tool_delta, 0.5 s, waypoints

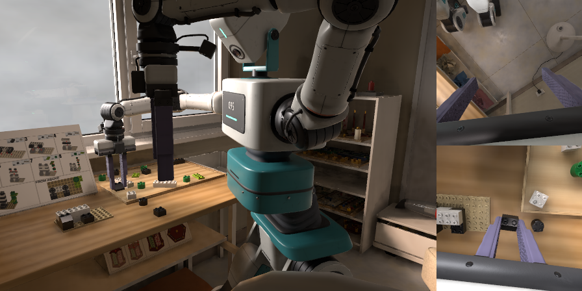R -353 377 1057, 1 100 1, 79 -1 62, 31. L -100 151 543, 0 100 0, 25 0 -97, 128. Base. Camera 467, 0 22 98, 100 0 0

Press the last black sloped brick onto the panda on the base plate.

R452390508501500491469 L500500500500500500500
